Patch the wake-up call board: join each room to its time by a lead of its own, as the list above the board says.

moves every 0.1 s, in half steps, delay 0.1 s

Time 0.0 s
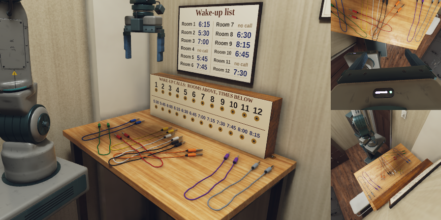C517 R486521465499600500587500451110e409469424

hold
R500504500
R500512500e500512500
R500526500e500528500
R500538500e500540500
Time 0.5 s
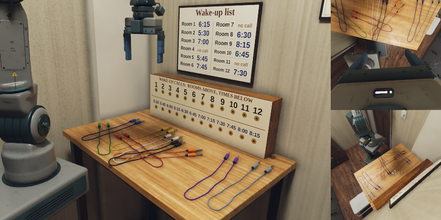C517 R486523465499600500587500451110e409470424

R500548500e500542500
R500552500e500542500
R500550500e500542500
R500544500e500542500
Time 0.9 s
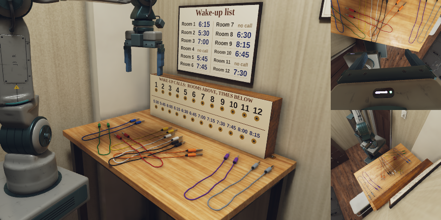C517 R486533465499600500587501451110e409478424

R500538500e500542500
R500538500e500542500
R500540500e501542498
R500542500e500542500
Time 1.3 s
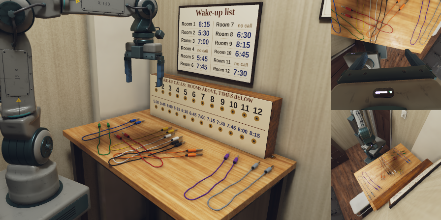C517 R486542465499600500587500451110e409487424

R500542500e500542500
R500542500e500542500
R500542500e500542500
R500542500e500542500
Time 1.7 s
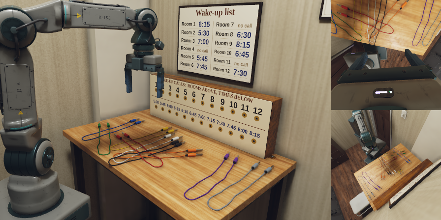C517 R486551465499600500587500451110e409496424

R500540500e500542500
R500536500e500542500
R500528500e500542500
R500516500e499526502
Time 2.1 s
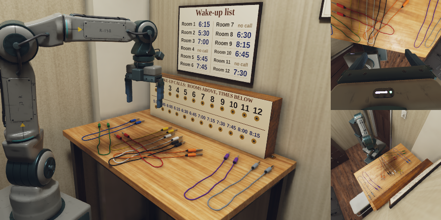C517 R486559465499600500587500451110e409505424

R500504500
hold
hold
hold
R499502502500500500460
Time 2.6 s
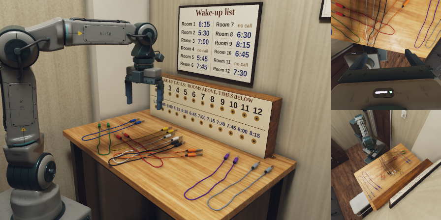C517 R486560465499600500587500451110e409508424

R499506513503500499460
R496512533505502496460
R491520563510504495460
R486528590515506491464
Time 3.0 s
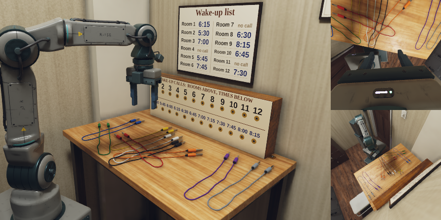C517 R486562468500600501587500451065e409508424

R484536613519506488500
R480540622520506487500
R480542627520508487500
R480542629520508487500
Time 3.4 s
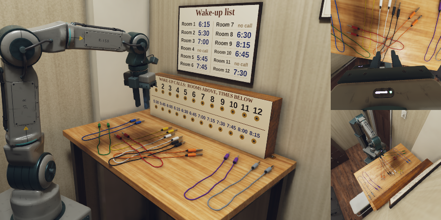C517 R482569490508599513585500447029e409508427

R480542629523506486500
R481540628523506486500
R481540625521508485500
R481540628520508484500
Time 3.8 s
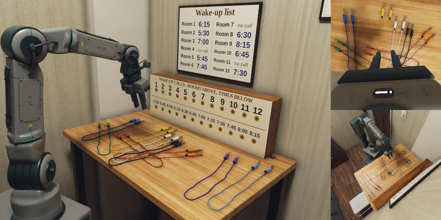C517 R478578517518595527582500443029e408508437

R478542628520506484500
R478542628521506485500
R480542627521508485500e478520588
R481542625520506484500e471526595
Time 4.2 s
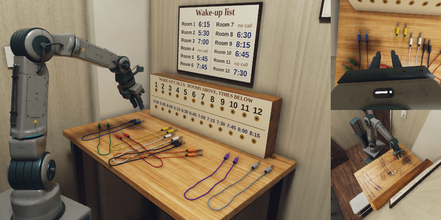C517 R474586543530588538578500438029e407510452

R481544613517506485500
R484544596516506486500
R489542566511504490500
R495536537508502495500
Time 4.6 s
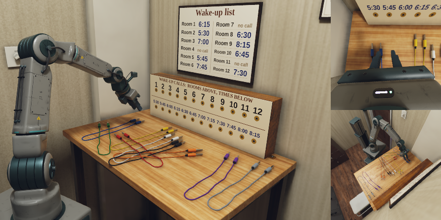C517 R469596566541579546575500434029e401516471

R500522514504500498500
R501510503
R499504502
hold
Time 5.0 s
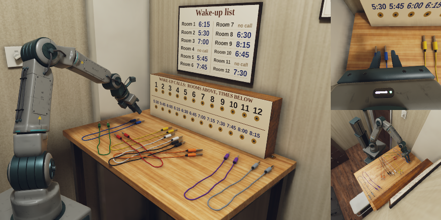C517 R469601571543577548575500433029e399519477

hold
hold
R502508501
R502520504
R501538506
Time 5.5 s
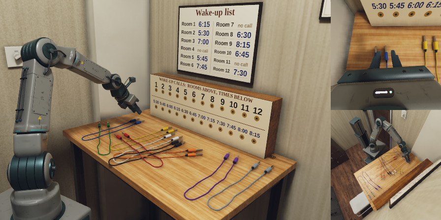C517 R469602571543577548575500434029e400519477

R503550507
R501552506
R502546501
R498532499
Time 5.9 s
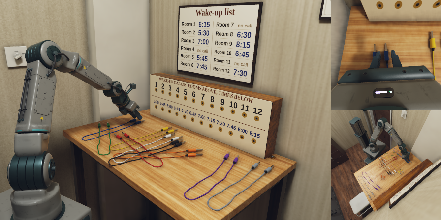C517 R469611573543577548575500434029e401522482

R500520500
R500510500
R500504500
hold
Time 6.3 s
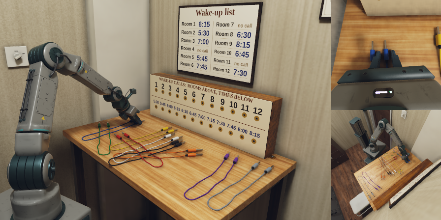C517 R469616573543577548575500434029e401523485

R500502500500500500471
hold
hold
hold
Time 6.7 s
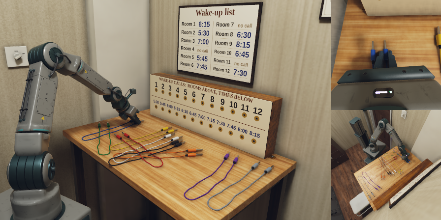C517 R469616573543576548575500434013e401523485

R501496498
R501488498
R501468498500502500500
R501444498500504500500
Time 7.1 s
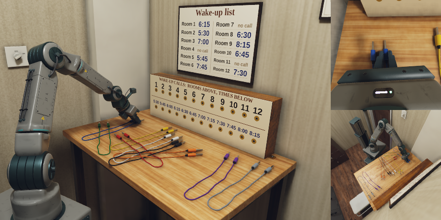C517 R469614573543577548575500434013e401523484

R506418499500504500500
R513398494500506500500
R524392489500510500500
R534390488500510500500
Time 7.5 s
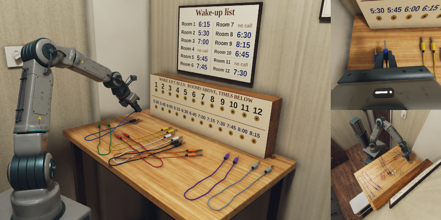C517 R471596572545577546572500431013e399519478

R543408496500510500500
R551436509500508500500
R550468522500506500500
R542490527
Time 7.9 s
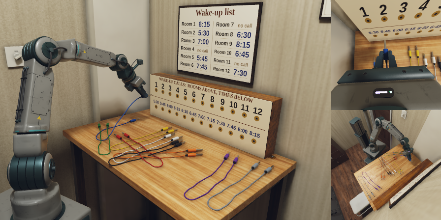C517 R480580572547577543567500426013e401518476

R528500523
R515502514
R506502506
hold
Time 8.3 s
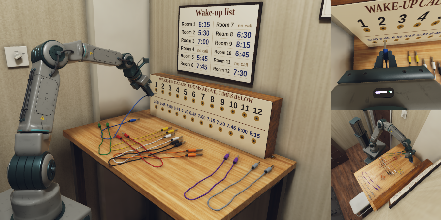C517 R485579576548577543567500426013e405521482

hold
hold
R511498512
R523498524
R530502528
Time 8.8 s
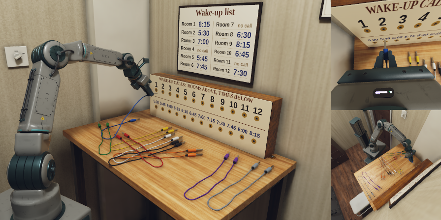C517 R486579577548577543567500426013e406522483

R529500525
R524500522501498498500
R520500517
R516500515
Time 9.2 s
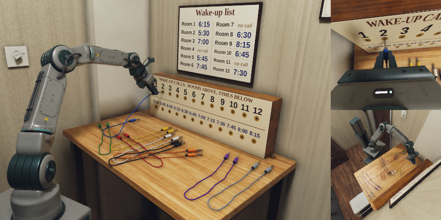C517 R492579583548577543567500426013e410526488

R518498516
R520500517
R522500518501500498500
R522500518
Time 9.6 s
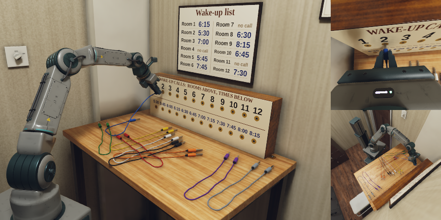C517 R495579586547577543567500426013e414529492

R525502520
R524502518505500496500
R518502513
hold
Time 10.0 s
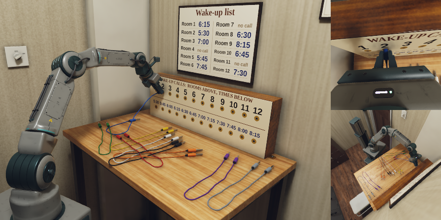C517 R498579588547577543567500426013e416532494

R519502512
hold
hold
R510500506502500497500
R502500501501500498516
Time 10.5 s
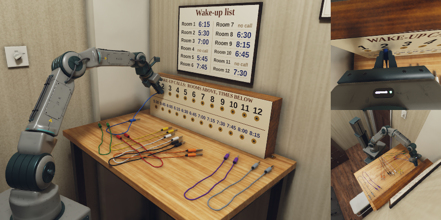C517 R498579588547577543567500426013e417532494

hold
R499500502
R497500501
R496498500
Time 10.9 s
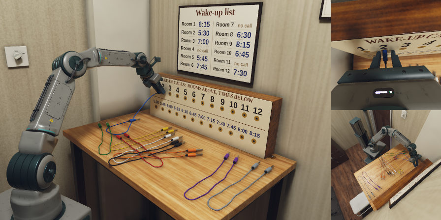C517 R499579588548577543567500426029e416532494

R490496494
R481494486
R467484470
R456478458
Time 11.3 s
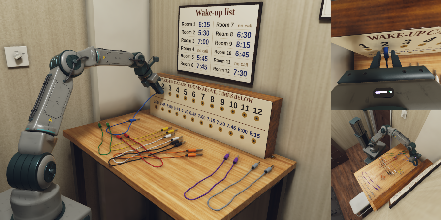C517 R496579587548576543567500426029e414530492

R442478449e450458448
R437488451500500500493
R432512465
R433540482499498502500
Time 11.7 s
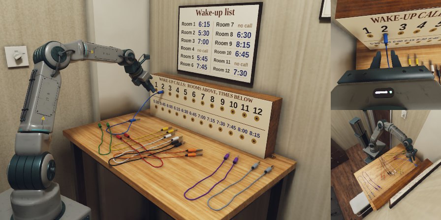C517 R485575577548576544567500426021e405521482

R431570504499496502500
R434588515500494500500
R438594523500494500500
R451586526499494502500
